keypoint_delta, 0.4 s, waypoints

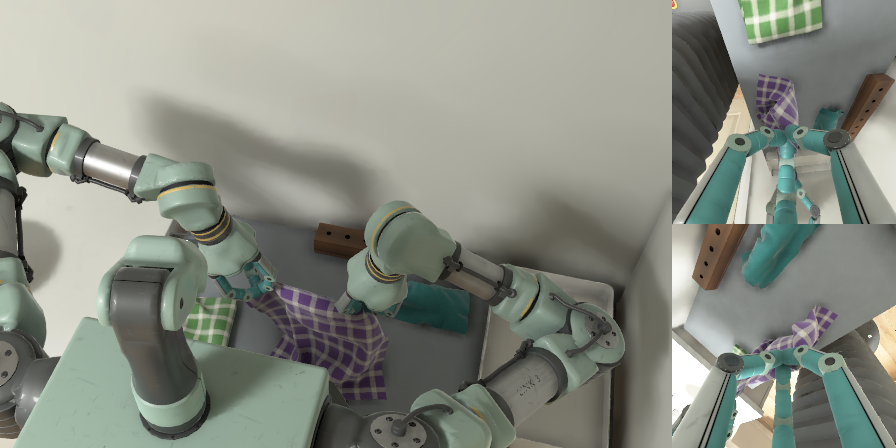R 44 1020 707, -19 96 22, -1 22 -97, 0, tips 0 -8 142, 7 0 142, -8 3 143. L -119 1022 739, 34 94 0, -21 8 98, 0, tips 0 9 144, 1 -4 141, -8 0 143. Camera 1205, 0 76 65, 100 0 0

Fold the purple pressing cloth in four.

R505520523505493527504503500t500515491i478491483m524488481 L507519529496500525504500488t500480487i480515481m526511480
